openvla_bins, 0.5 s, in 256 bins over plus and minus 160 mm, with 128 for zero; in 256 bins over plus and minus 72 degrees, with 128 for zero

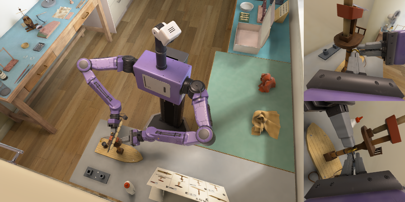R -247 243 1285, -1 99 -17, -34 -16 -93, 12. L -199 257 1272, -94 24 24, -8 -84 53, 1. Base. Camera 1380, -7 -53 -85

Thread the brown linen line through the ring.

102 107 138 137 145 120 140 175 129 125 128 140 125 1 128 128 128
